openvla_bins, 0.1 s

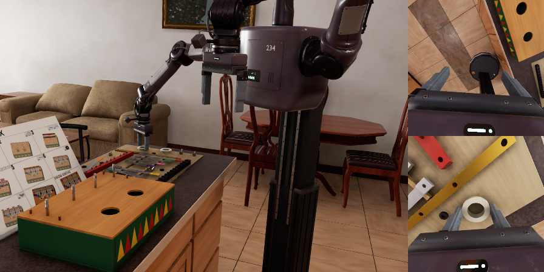R -309 53 1903, -5 97 24, -63 -21 75, 57. L 44 -80 912, -5 97 24, -63 -21 75, 110. Base. Camera 548, 5 -97 -24

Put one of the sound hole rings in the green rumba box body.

129 123 120 128 126 127 109 128 128 128 128 128 128 255 128 128 128
